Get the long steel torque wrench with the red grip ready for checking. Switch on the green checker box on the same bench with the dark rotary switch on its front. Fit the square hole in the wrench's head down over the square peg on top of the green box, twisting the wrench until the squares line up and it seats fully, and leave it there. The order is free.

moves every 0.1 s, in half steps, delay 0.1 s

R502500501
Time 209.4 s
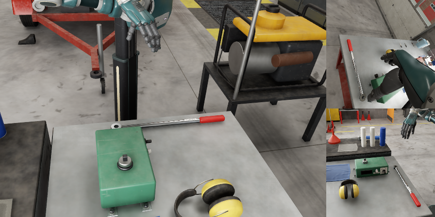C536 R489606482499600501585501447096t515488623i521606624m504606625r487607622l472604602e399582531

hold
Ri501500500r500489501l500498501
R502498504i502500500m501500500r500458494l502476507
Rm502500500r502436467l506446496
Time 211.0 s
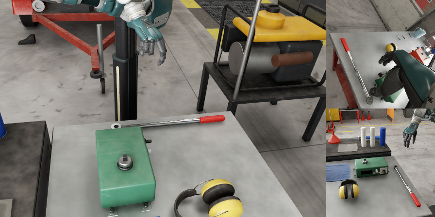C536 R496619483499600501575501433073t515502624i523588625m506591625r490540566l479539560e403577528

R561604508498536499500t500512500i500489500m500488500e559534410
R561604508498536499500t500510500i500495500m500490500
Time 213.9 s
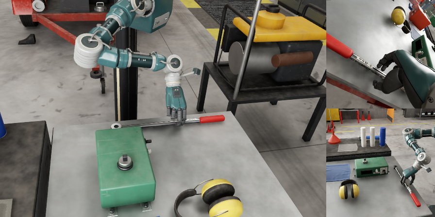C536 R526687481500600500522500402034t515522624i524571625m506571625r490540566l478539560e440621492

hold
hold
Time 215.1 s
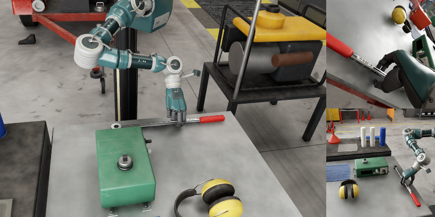C536 R526688480500600500522500402027t515526624i524568625m506567625r490540566l478539560e440621492

Ri500496500
Rt500504500i500501500m500501500
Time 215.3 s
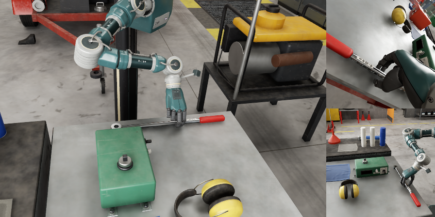C536 R526688480500600500522500402024t515528624i524567625m506566626r490540566l478539560e440621492

Rt500503500i500501500
Rt500503500
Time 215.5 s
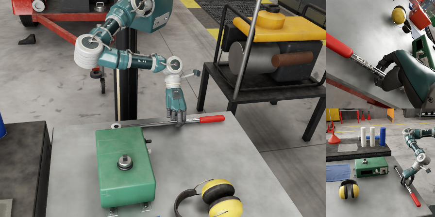C536 R526688480500600500522500402022t515530624i524566626m507567626r490540566l478539560e440621492

Rt500503500
R501500503t500503501
Rt500503501
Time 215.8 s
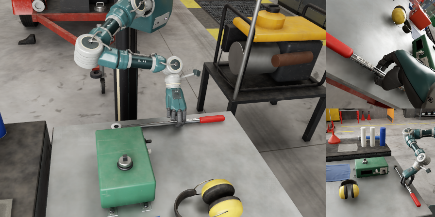C536 R526688481500600500522500402020t515533624i524568626m506568626r490540566l478539560e440621492

Rt500504500
Rt500506500
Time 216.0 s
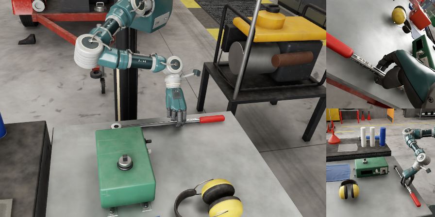C536 R526687481500600500522500402019t515534625i524568626m506568626r490540566l478539560e440621492

Rt500507499
hold
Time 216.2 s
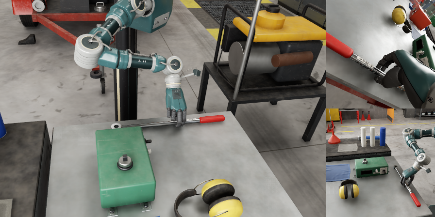C536 R526687481500600500522500402017t515536625i524568626m506568626r490540566l478539560e440621492

Rt500507498i500496499m500496499
Rt502519492i499489497m500489496r500500497l501500498
Rt504531485i498483495m499484493
R499494502t504534482i497482494m499483492r500500497l501501497
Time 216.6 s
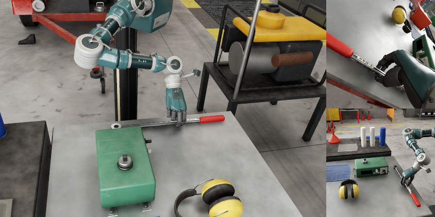C536 R526688481500600500522501402013t515539625i524566625m506567625r490540565l479539559e440621492

R499482502r500500497l501501497
R499466502r500500497
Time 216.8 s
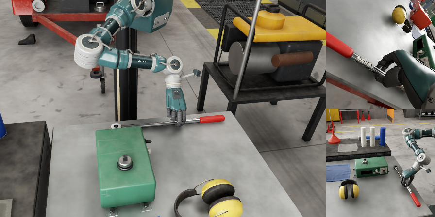C536 R526688481499600501522501402012t515540624i523566625m506566625r490540563l479540557e440621492

R501446503i498482494r500500497l500500498
R501442503r500500497l500500498
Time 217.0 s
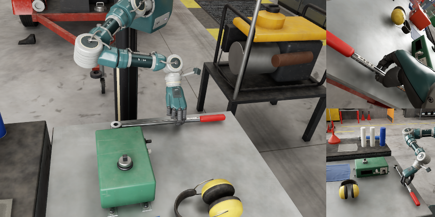C536 R526685481499600501522501402011t515540624i523566625m506566625r490540561l479540556e440620492

R502446504498500499500
R501464503r500501497l500501498
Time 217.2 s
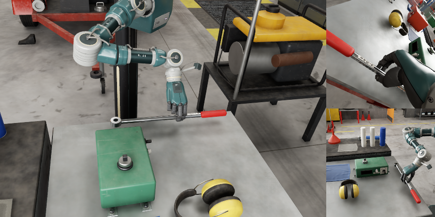C536 R526679481500600500522500402011t515540624i523566625m506566625r490540560l479540554e439618492

R501480503
Rm500483493l500501498
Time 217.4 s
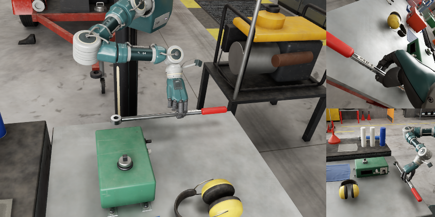C536 R526677481500600500522500402011t515540624i523566625m506566625r490540559l479540554e439617492

hold
Rr500501499l500501498
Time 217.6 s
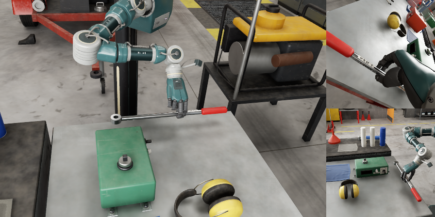C536 R526676481500600500522500402011t515540624i523566625m506566625r490541557l478541552e439617492

hold
hold
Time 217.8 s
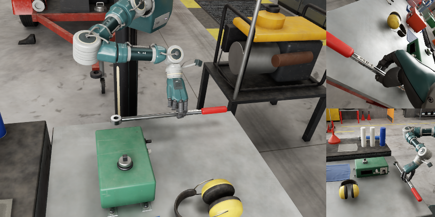C536 R526676481500600500522500402011t515540624i523566625m507566625r490541557l478542551e439617492

R498494503r499501499
hold
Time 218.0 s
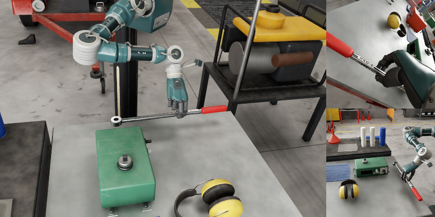C536 R526676481500600500522500402011t515540624i523566625m507566625r490542557l478542551e439617492

hold
hold
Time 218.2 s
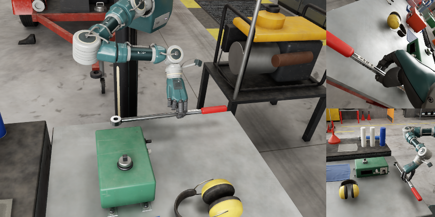C536 R526676481500600500522500402011t515540624i523566625m507566625r490542556l478542551e439617492

R499480502
R499464502
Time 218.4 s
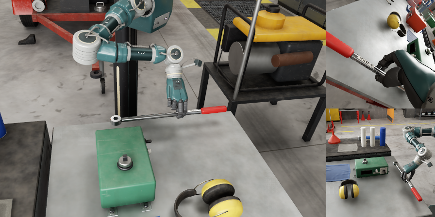C536 R526676481500600500522500402011t515540624i523566625m507566625r490542556l478542551e439617492

R501440498
R503426495
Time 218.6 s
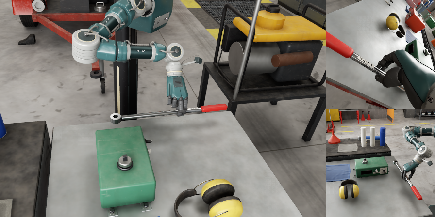C536 R526673480500600500522500402011t515540624i523566625m507566625r490542556l478542551e438616492

R507410478
R509406463
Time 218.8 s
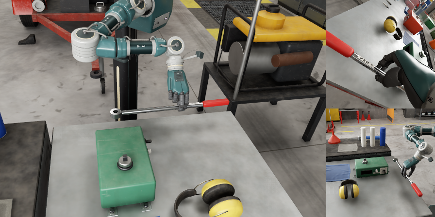C536 R526665479500600500522500402011t515540624i523566625m507566625r490542556l478542551e438615492

R513410442
R517422431
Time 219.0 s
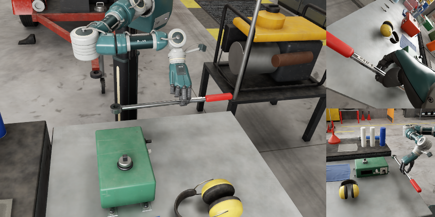C536 R527656475500600500522500402011t515540624i523566625m507566625r490542556l478542551e439613491

R520438418
R521454410e532508490
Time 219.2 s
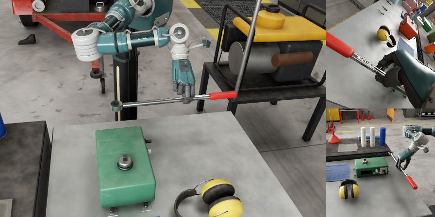C536 R529649467500600500522501402011t515540624i523566625m507566625r490542556l478542551e440613491

R523470403e532510490
R522482401
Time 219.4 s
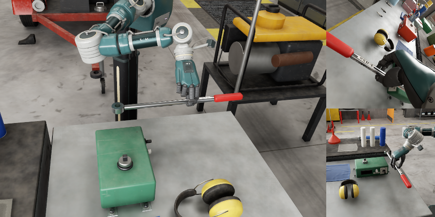C536 R531646457499600501522501402011t515540624i523566625m507566625r490542556l478542551e444615489

R524494402
R525498400
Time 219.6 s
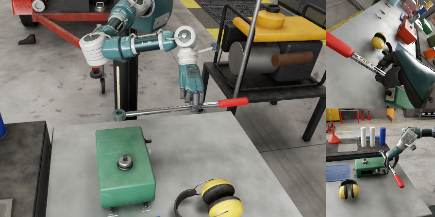C536 R534645446499600501522501402011t515540624i523566625m507566625r490542556l478542551e448616488

R525500400
R523502403
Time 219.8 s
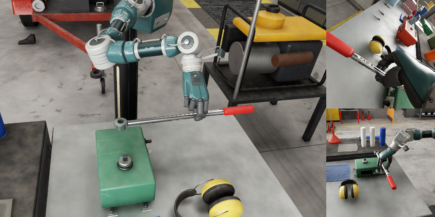C536 R536646436499600501522501402011t515540624i523566625m507566625r490542556l478542551e453618487

R519504413
R518504426
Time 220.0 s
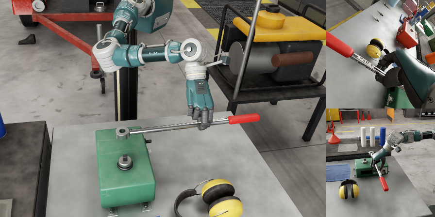C536 R539647426499600501522501402011t515540624i523566625m507566625r490542556l478542551e460620486

R512502446
R509498463
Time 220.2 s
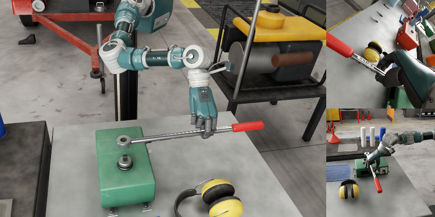C536 R540648418500600501522501402011t515540624i523566625m507566625r490542556l478542551e465621486

R503496483
hold
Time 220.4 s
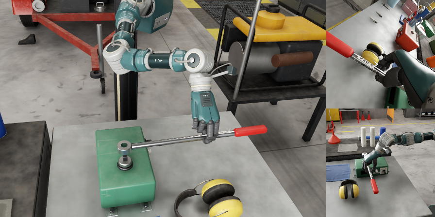C536 R541648414500600501522501402011t515540624i523566625m507566625r490542556l478542551e469621486

Rt505532484m499483492r500501500
hold
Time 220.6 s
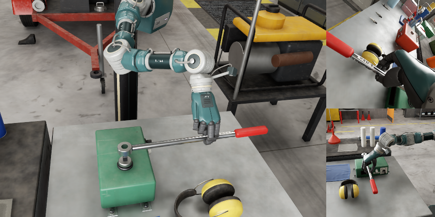C536 R541648414500600500522501402011t515540624i523566625m507566625r490542556l478542551e470621486

hold
hold
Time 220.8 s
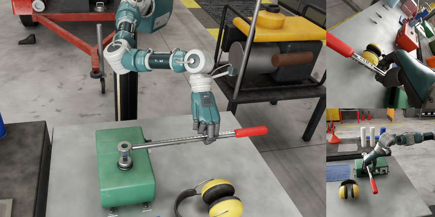C536 R541648414500600500522500402011t515540624i523566625m507566625r490543556l478542551e469621486

hold
hold
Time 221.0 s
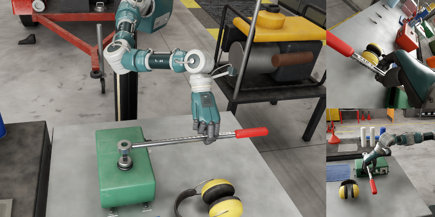C536 R541648414500600500522500402011t516540624i523566625m507566625r490543556l478542551e469621486

R499490506
hold
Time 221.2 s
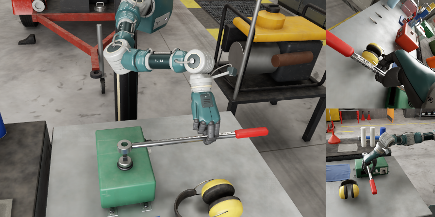C536 R541648414500600500522500402011t516540624i523566625m507566625r490543556l478542551e469621486

hold
hold
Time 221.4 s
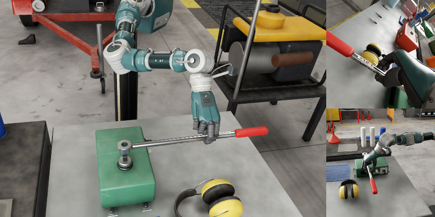C536 R541648414500600500522500402011t516540624i523566625m507566625r490543556l478542551e469621486

R500504504499498502500
R499514506498498503500
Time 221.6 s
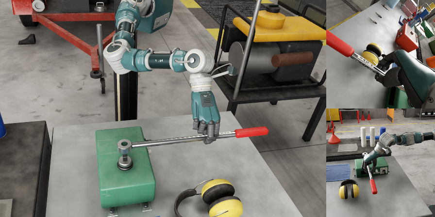C536 R541648414500600500522500402011t516540624i523566625m507566625r490543556l478542551e469621486

R500524507
R499520506498500503500
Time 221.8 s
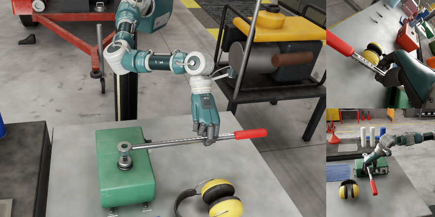C536 R541651415498600500523500403011t516540624i523566625m507566625r490543556l478542551e469621486

R499516506
R500512504
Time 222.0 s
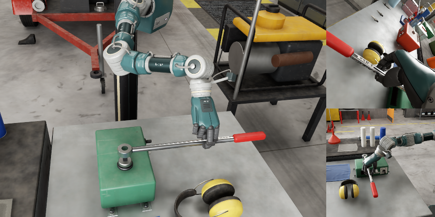C536 R541654415497600499523500403011t516540624i523566625m507566625r490543556l478542551e469622486

R500510504
R500508504
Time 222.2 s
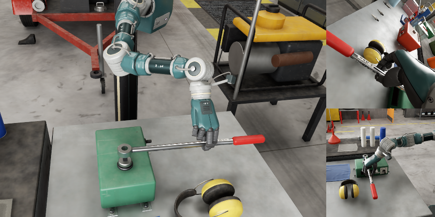C536 R541655415497600499523500403011t516540624i523566625m507566625r490543556l478542551e469623486

hold
hold
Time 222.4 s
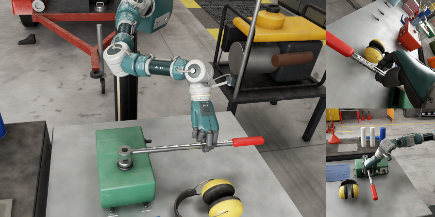C536 R541657415497600499523500403011t516540624i523566625m507566625r490543556l478542551e469624486

hold
R499492502
hold
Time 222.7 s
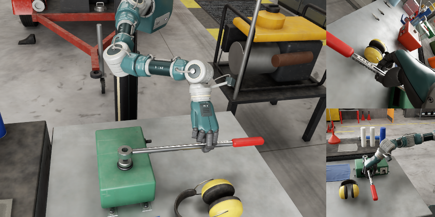C536 R541657415497600499523500403011t516540624i523566625m507566625r490543556l478542551e469624486

R499494502
hold
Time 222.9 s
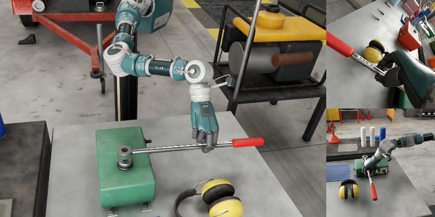C536 R541657415497600499523500403011t516540624i523566625m507566625r490543556l478542551e469624486

R499492502
hold
Rt503532484
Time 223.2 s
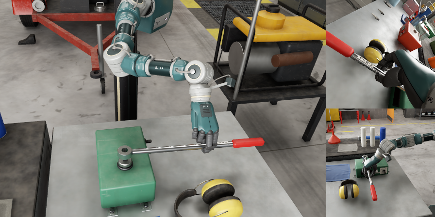C536 R541657414497600499523500403011t516540624i523566625m507566625r490543556l478542551e469624486

hold
hold
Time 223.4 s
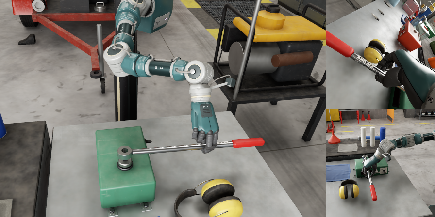C536 R541657414497600499523500403011t516540624i523566625m507566625r490543556l478542551e469624486

R500498504
R500504504
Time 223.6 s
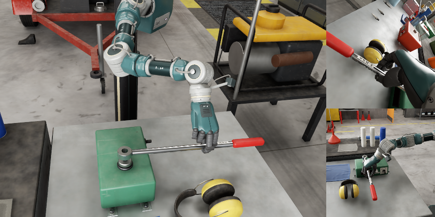C536 R541657414497600499523500403011t516540624i523566625m507566625r490543556l478542551e469624486

R499508506
R497508505
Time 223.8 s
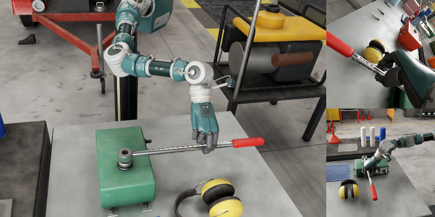C536 R541658414497600499523500403011t515540624i523566625m507566625r490543556l478542551e469624486

R498502503
hold
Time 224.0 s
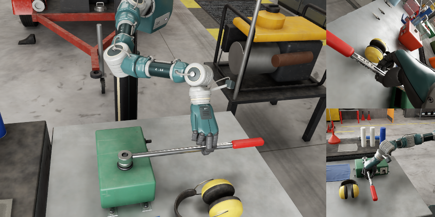C536 R541659414497600499523500403011t516540624i523566625m507566625r490543556l478542551e469625487

hold
R499502502t501517494i499491498m499491497
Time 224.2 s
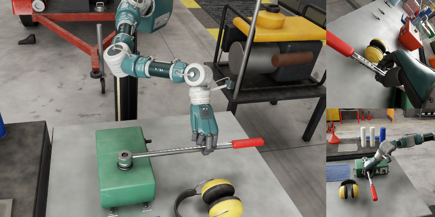C536 R541659414497600499523500403011t516540624i523566625m507566625r490543556l478542551e469625487

R499500502t500501500i500500501m500500501
R500498500t500499500i500501500m500501500
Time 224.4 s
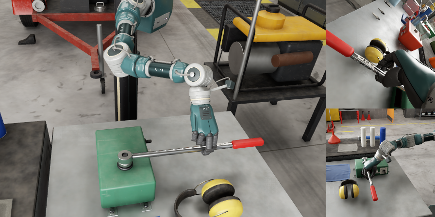C536 R541660414497600499523500403012t515539625i523566625m506566625r490543556l478542551e469625487

R500496500t500499500i500502500m500502500
R501492498t500499499i500503499m500502499
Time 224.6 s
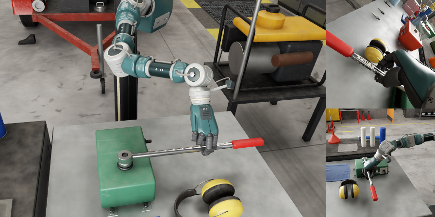C536 R541659414497600499523500403015t515537625i524566626m507567625r490543556l478542551e469625487

R499484497t500499499i500503500m500503500
R501476498t500489499i500508500m500508500r500498503l500499503
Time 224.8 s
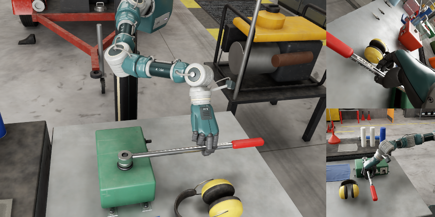C536 R541659414497600499523500403019t515534625i524568625m506568625r490543556l478542551e470625487

R500470500t500486498i500506500m500507500r500499503
R501478503t500487499i500503500m500503500r500498507l501498506
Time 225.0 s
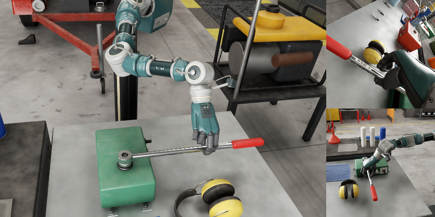C536 R541656413497600499523500403027t515530624i524572625m507572625r490542558l478541552e470624486

Rt500495500i500499500m500498500l501499503
Ri500497500m500496500r500500504
